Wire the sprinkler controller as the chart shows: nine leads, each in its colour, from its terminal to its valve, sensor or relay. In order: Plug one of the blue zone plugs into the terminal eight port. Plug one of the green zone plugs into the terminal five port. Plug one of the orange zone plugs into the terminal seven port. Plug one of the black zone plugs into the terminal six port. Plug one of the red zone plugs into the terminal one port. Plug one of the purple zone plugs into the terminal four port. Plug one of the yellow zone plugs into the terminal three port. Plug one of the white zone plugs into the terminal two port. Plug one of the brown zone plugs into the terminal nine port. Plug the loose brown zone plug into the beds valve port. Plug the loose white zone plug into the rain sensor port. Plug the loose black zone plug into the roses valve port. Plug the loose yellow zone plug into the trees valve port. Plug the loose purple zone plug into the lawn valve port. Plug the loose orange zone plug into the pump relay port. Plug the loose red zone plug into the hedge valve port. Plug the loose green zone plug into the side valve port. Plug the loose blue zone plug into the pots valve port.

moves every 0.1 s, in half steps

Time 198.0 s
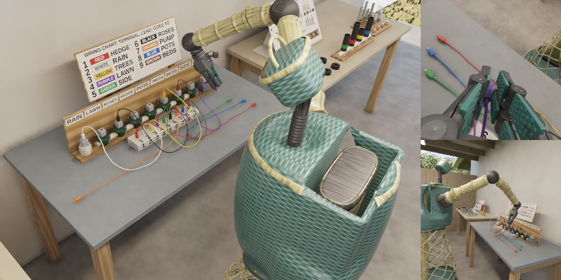C541 R517787684552583479461500408012e579678648

R403484451508536517500e477492490
R403486453510536517500e475488488
R403486453512536517500e475488488
R403486453512536517500
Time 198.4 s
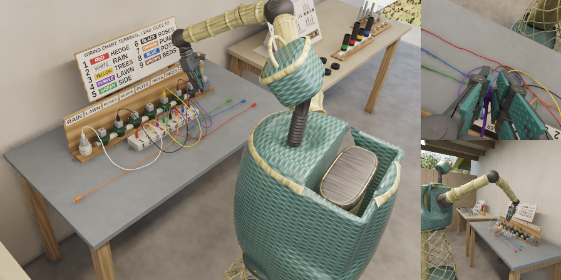C541 R499784675538589474441501419012e573676646

R403488453512536517500
R403490453514536515500
R403492453515536513500e459480476
R401492454515536513500
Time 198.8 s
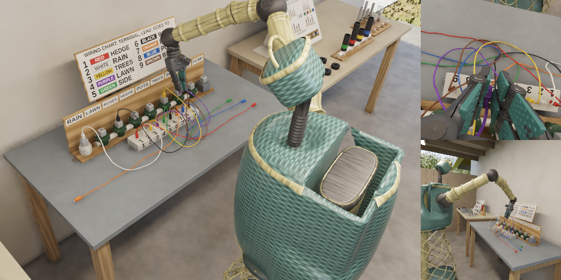C541 R476781664520595476420501440012e565671641

R403494453515536513500
R403494455517536510500
R403496453519536510500e437476456
R403498453519536508500
